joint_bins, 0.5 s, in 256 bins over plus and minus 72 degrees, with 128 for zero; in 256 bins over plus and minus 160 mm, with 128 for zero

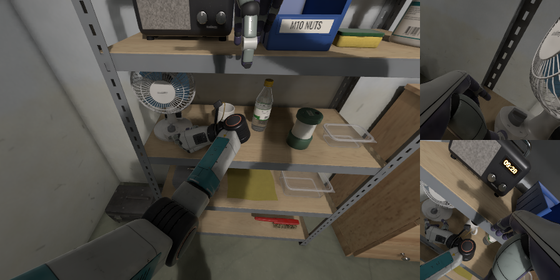R joints 110 26 -60 114 78 -115 79, 450 -29 1183, 0 0 -100, 100 0 0, 93, tips 15 -10 122, 21 103 119, 4 105 123, -13 105 119, -28 101 98. L joints 44 -14 -24 65 -68 -115 156, 611 147 861, 65 60 -47, 68 -74 0, 34, tips 15 -11 122, 15 -84 123, 6 -36 87, -9 -31 78, -19 -33 70. Torso joints 333. Camera 146 5 1248, 75 5 -66, 6 -100 0

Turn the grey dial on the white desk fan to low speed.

128 128 128 128 128 128 128 255 128 128 128 128 128 128 128 128 128 128 128 128 128 128 128 136 136 123 117 143 130 135 65 127 125 128 128 133 128 128 128 129 129 128 128 128 128 128 128
